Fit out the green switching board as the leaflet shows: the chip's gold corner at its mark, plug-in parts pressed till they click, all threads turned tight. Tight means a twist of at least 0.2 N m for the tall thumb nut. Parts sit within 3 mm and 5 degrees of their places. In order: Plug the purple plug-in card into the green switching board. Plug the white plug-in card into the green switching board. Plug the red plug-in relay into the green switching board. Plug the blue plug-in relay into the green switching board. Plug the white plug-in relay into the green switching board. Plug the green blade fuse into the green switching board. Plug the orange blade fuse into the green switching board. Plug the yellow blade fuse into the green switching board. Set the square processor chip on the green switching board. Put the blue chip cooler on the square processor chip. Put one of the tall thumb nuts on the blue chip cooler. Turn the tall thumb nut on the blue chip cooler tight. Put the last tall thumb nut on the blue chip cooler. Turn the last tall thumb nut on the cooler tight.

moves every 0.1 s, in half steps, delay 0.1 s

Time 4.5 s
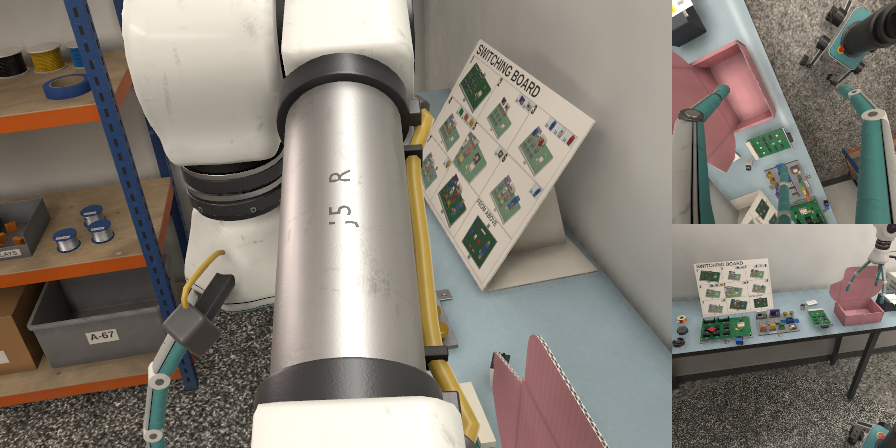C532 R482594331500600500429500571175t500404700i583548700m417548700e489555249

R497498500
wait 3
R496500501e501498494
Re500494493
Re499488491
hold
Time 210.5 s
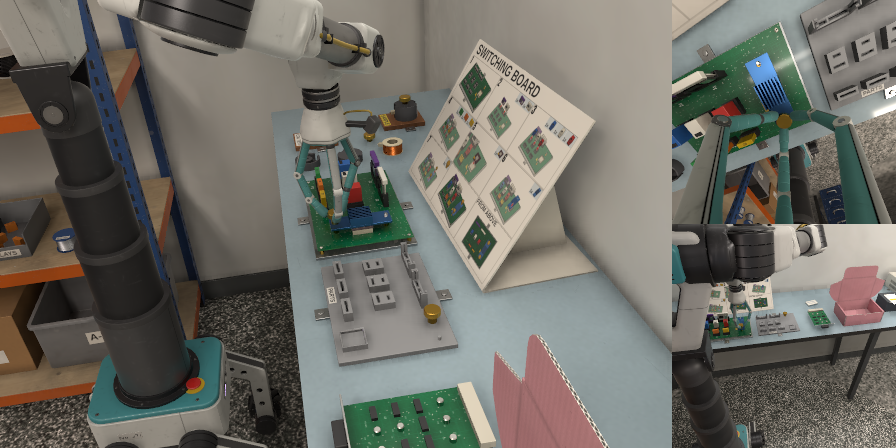C532 R486642487500600500421500439019t500484699i514509699m486508699e463530410

R497496500500646500500e490512490
R496498501500644500500
R497498502500644500500
R497498502500646500500
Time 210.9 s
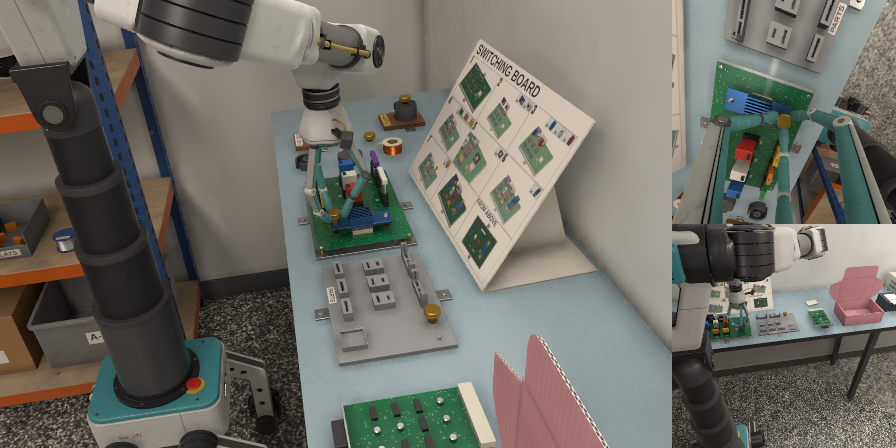C532 R486642487500600500401500517019t500484699i514509699m486508699e462533409

R496498501500646500500e490518492
R498496501500646500500
R497498502500646500500
R497498502500640500500
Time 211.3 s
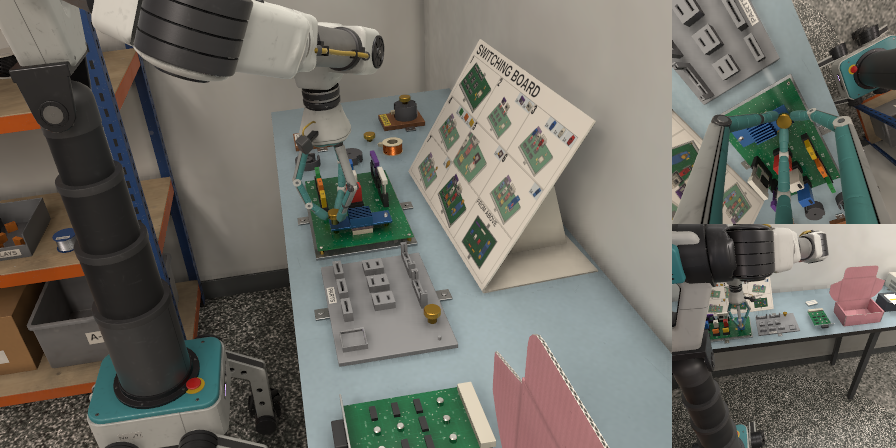C532 R486642487500600500446500584019t500484699i514509699m486508699e460536408

R497498502500610500500e491514494
R497498502500572500500t500510497i487491495m512492495
R497496502500528500500t500503499i496497499m504497499
R497496502500492500500t500499500i501500500m499500500
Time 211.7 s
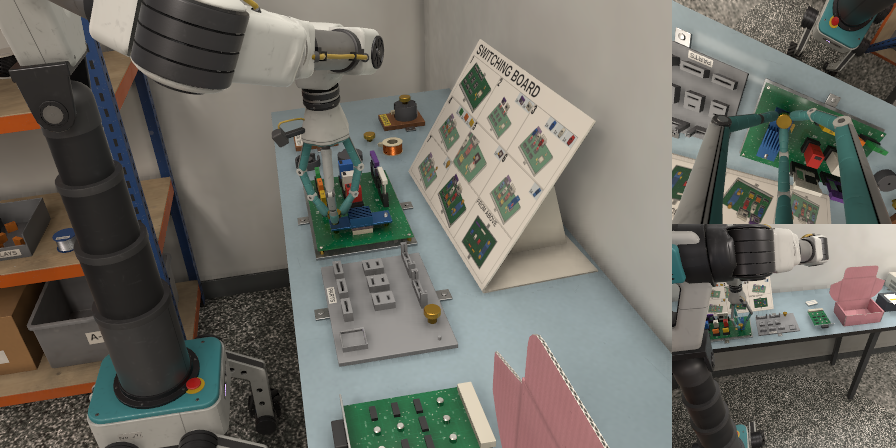C532 R486642487500600500503500600020t500483699i514508700m486508699e459539408

R496498501500444500500t500499500i501501500m499501500
R498498501500402500500t500499500i501501500m499501500
R498498501500372500500t500498500i502501500m499501500e508478501
R500496503500360500500m499501500
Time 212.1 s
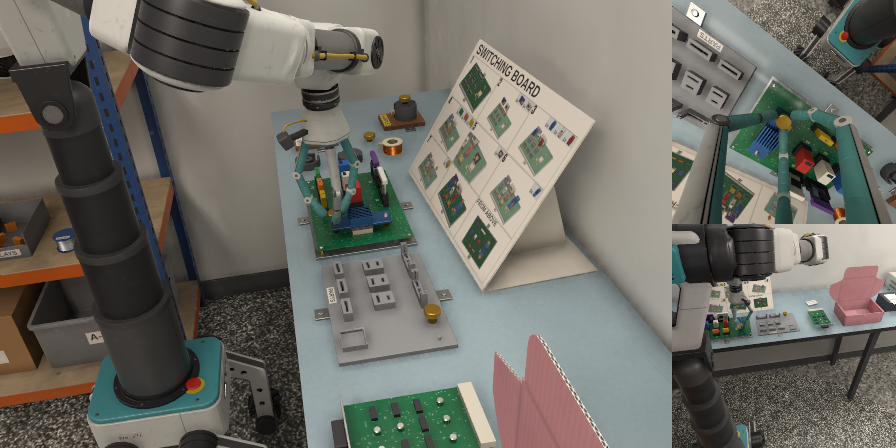C532 R486642487500600500469500595024t500482699i516510700m483509700e459538408

R498498501500356500500
R498498501500356500500
R497498502500354500500t500499500i501500500
R498498501499354498500m500501500e508480504
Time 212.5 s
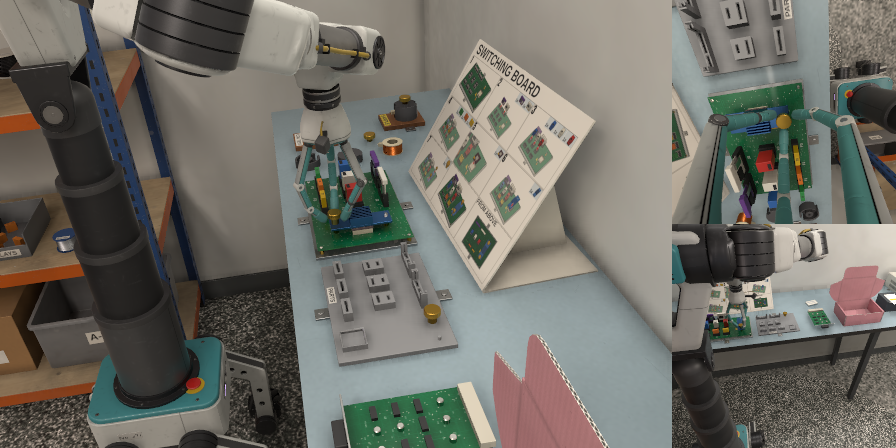C532 R486642487499600500410499543027t500480699i517510700m482510700e461535409

R498496501499354498500
R498498501500356500500
R497498502500356500500
R497498502500356500500e506484505
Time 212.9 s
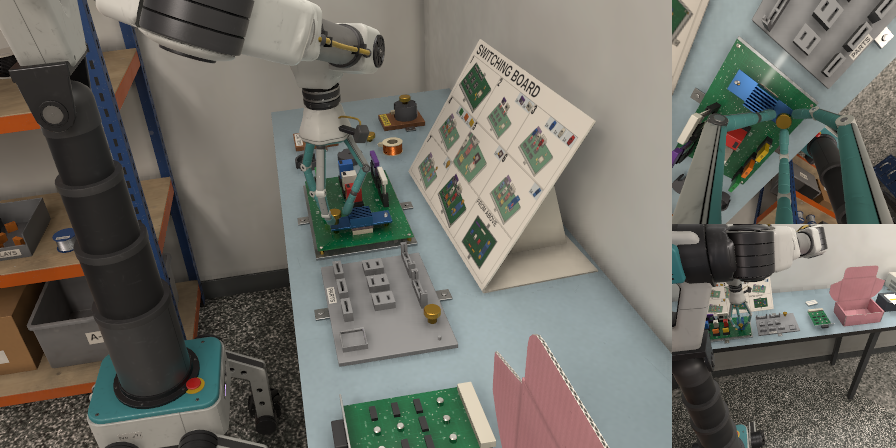C532 R486642487500600500407500463029t500479699i518510700m482511700e463532410

R497496502500354500500
R498496501500354500500
R498498501500354500500
R498498501500354500500e505486504
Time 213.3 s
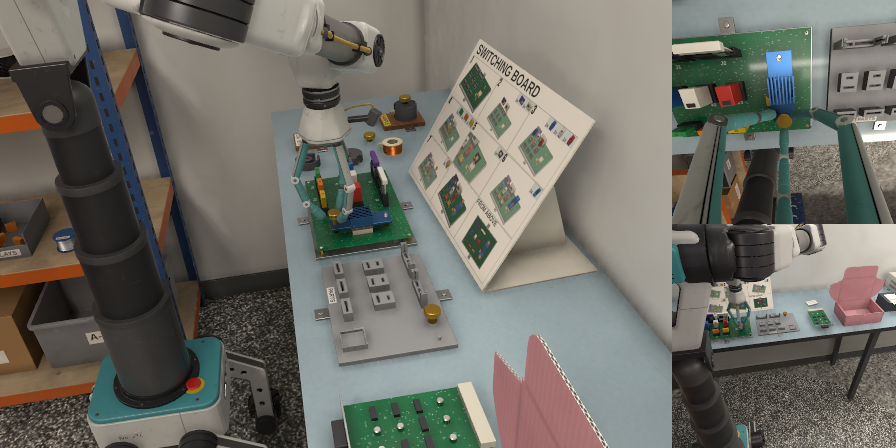C532 R486642487500600500474500403029t500479699i518510700m482511700e464529411

R498498501500356500500
R497498502500356500500
R497498502500356500500e504484502
R498498501500354500500
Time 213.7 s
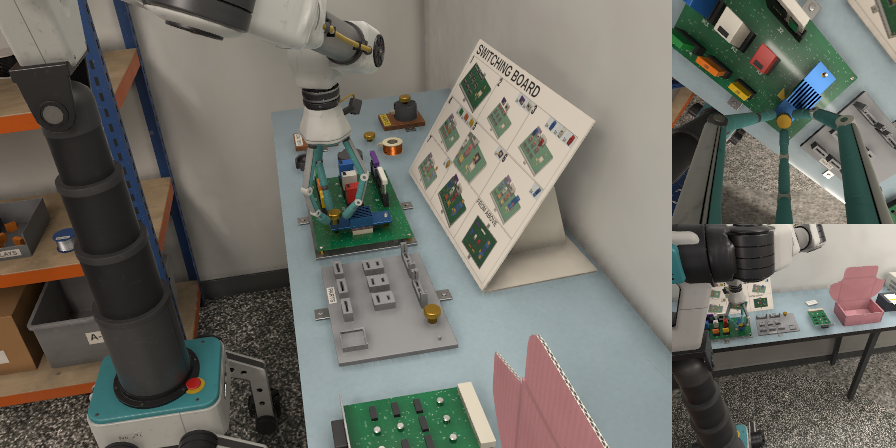C532 R486642487500600500544500410029t500479699i518510700m482511700e465527412

R498498501500354500500
R498498501500354500500e504482502
R498496501500356500500
R497496502500356500500
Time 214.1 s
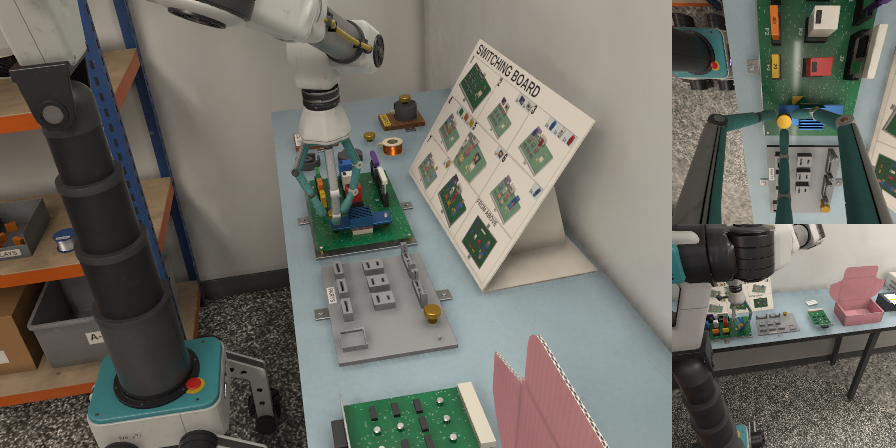C532 R486642487500600500598500482029t500479699i518510700m482511700e466523413

R497498502500356500500
R498498501500358500500t500503500i497498500m503498500
R498498501500382500500t500505500i495497500m505497500
R498498501500412500500t500505500i495497500m505497500
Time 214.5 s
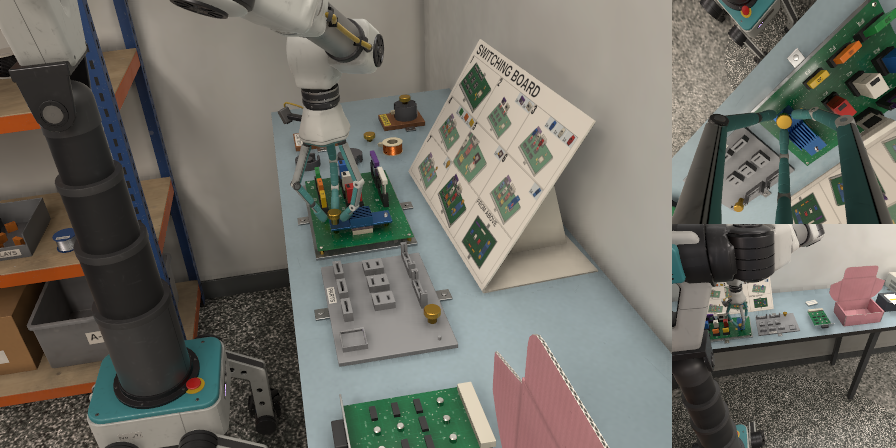C532 R486642487500600500582500557023t500482699i516509700m484509700e467522414

R497498502500450500500t500501500i499500499m501499499
R497498502500476500500t500505498i493495497m508496497
Rt500510496i487490494m515493494
Rt500514495i482487492m520491492
